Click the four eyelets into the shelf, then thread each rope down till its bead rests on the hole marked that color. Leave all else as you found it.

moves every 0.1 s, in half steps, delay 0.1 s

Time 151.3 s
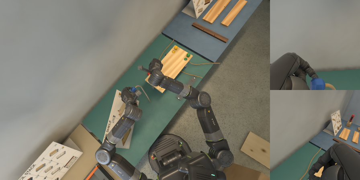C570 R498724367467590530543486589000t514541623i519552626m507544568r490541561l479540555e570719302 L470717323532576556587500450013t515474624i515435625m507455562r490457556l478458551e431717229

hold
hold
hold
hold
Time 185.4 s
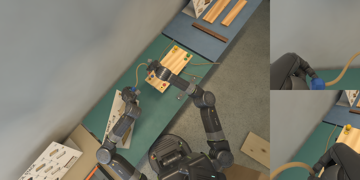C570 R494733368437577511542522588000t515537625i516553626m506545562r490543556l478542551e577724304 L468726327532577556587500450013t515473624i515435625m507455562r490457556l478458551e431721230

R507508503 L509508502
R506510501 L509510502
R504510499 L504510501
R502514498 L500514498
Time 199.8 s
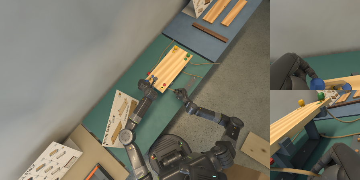C570 R548806347427555541547498588000t516539624i518549625m506545562r490543556l478542551e642784272 L489767356526585546587500450013t514473625i515435625m507455562r490457556l478458551e459736252

hold
hold
hold
R498498498
R496498499
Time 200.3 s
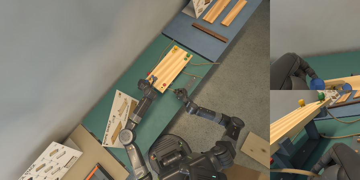C570 R548806347427555541547497588000t516539624i518549625m506545562r490543556l478542550e642784272 L489767356526585546587500450013t514473625i515435625m507455562r490457556l478458551e459736252

hold
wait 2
Lt503477492
Rt502521491i504479489 L500498498t502487496i502513496
Rt502520492i504480490 L500498500t500499500i500501500
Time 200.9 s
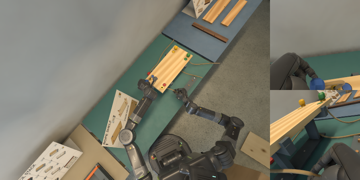C570 R547806347427555541547497588000t516539624i518549625m506545562r490543556l478542550e641785272 L489767356526585546587500450013t514473624i515435625m507455562r490457556l478458551e459736252

Ri503481491 L502498500t499501500i500499500
Rt502519493 L502496500t499501500i500498500
R501500496t502518493i504481491 L500490498t500501500i500498500
R503500495 L496482493t500502500i500498500
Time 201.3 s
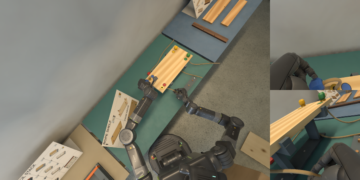C570 R547806347427555541547497588000t516539624i518549625m506545562r490543556l478542550e641785272 L489767357526585546587500450017t514476625i515432626m507455562r490457556l478458551e459736253

R507500494500498498500i503482491 L493474485t500507500i500493500m500501504r500501502l500501501
R513500493i503482492 L489468478t500511500i500488500m500501506r500500504l501502505
R526506488497496497500 L483466471503500497500t501510500r500501504l500501504
R545514480495492495500t501517494i503482492 L476474464513500493500t501506500m499500506r500503505l500501503
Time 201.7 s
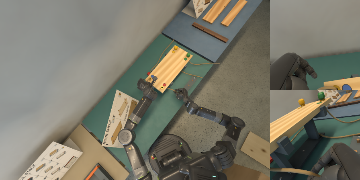C570 R549806347427556540546497589000t516539624i517549625m506545562r490543556l478542550e643784271 L488763355526585546587500450025t514481625i515426626m507456566r490458558l478459552e457734252

R560520475492490491500 L470482457522500487500m499500506r500503504l501502503
R567524471492490490500 L471488453525500484500r500501504l501502503e427518454
R562520474494490491500 L476488456522500487500r500499503e440516458
R549516479494492493500 L483490467516500490500m500500501r500500502
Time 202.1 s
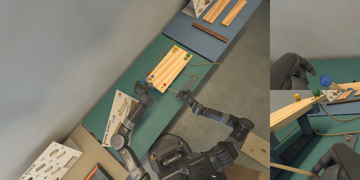C570 R559810342428561533541499591000t516538624i517548625m506545562r490543556l478542550e653774267 L483759347532576556587500450034t515487625i515420626m506456573r490460563l479462557e444737244

R532510487 L488494480511500494500r500500502l500499501
L494496491t500499500
Ll500499501
L497498497
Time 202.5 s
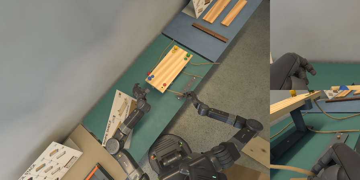C570 R567813340429564529538500593000t516538624i517548625m506545562r490543556l478542550e658767265 L481757343535569563587501450034t515487625i515420626m506456574r490460566l478461558e438739239

Ll501500501
hold
hold
L498498498
